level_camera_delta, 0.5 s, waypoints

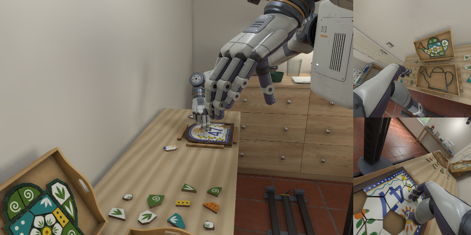R 116 495 1266, 0 100 1, 8 1 -100, 31, tips 15 24 124, 24 70 125, 6 71 125, -10 40 66, -21 39 59. L 101 135 448, 0 100 0, 91 0 42, 96, tips 15 12 123, 21 -106 124, 4 -106 125, -13 -107 122, -28 -104 102. Base. Camera 1338, -1 33 94, 100 3 0

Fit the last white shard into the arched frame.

R363503372499473500499t499500500i500500500m500500500r500500500l500500501 L499500500 B500500500
